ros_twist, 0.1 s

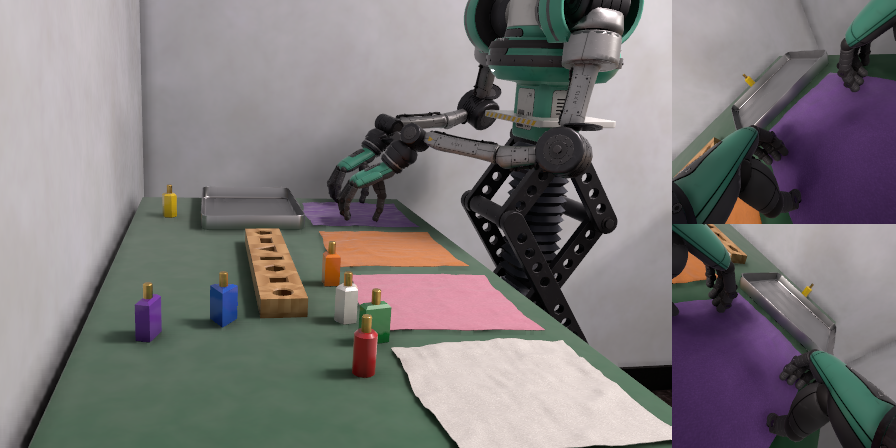R 388 -212 21, 2 4 -100, 99 17 2, 50, tips 15 14 124, 21 79 126, 4 80 125, -12 80 122, -28 82 109. L 402 -20 23, 3 -3 -100, -97 25 -4, 50, tips 15 -14 124, 21 -80 125, 4 -80 125, -12 -80 122, -27 -82 109. Base. Camera 767 1430 370, -20 -95 -24, -98 19 5

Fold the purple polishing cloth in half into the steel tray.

right_twist: {linear: {x: 0.000, y: 0.000, z: -0.013}, angular: {x: 0.00, y: 0.00, z: 0.00}}
right_gripper: {position: 0.050}
right_thumb: {thumb_x: 0.000, thumb_y: 0.000, thumb_z: 0.000}
right_index: {index_x: 0.000, index_y: 0.000, index_z: 0.000}
right_middle: {middle_x: 0.000, middle_y: 0.000, middle_z: 0.000}
right_ring: {ring_x: 0.000, ring_y: 0.000, ring_z: 0.000}
right_little: {little_x: 0.000, little_y: 0.000, little_z: 0.000}
left_twist: {linear: {x: 0.000, y: 0.000, z: -0.012}, angular: {x: 0.00, y: 0.00, z: 0.00}}
left_gripper: {position: 0.050}
left_thumb: {thumb_x: 0.000, thumb_y: 0.000, thumb_z: 0.000}
left_index: {index_x: 0.000, index_y: 0.000, index_z: 0.000}
left_middle: {middle_x: 0.000, middle_y: 0.000, middle_z: 0.000}
left_ring: {ring_x: 0.000, ring_y: 0.000, ring_z: 0.000}
left_little: {little_x: 0.000, little_y: 0.000, little_z: 0.000}
cmd_vel: {linear: {x: 0.000, y: 0.000}, angular: {z: 0.00}}
